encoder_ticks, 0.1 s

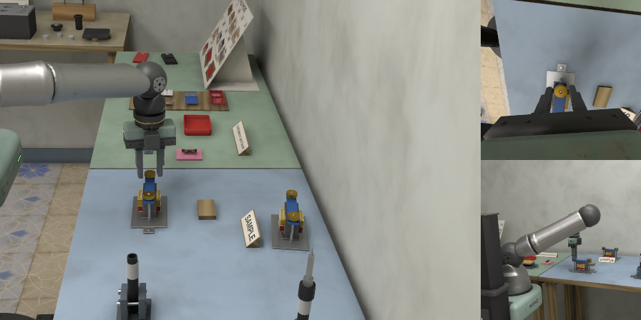R joints 71 66 88 112 113 -79 -61, 488 -116 83, 0 0 -100, 98 18 0, 33. Torso joints 501. Base. Camera 521 -1329 746, 13 88 -46, 99 -11 6
2854,2794,3053,3325,3328,1144,1350,33,501,0,0,2048

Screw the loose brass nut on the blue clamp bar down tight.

2853,2829,3077,3325,3304,1110,1062,33,500,0,0,2048
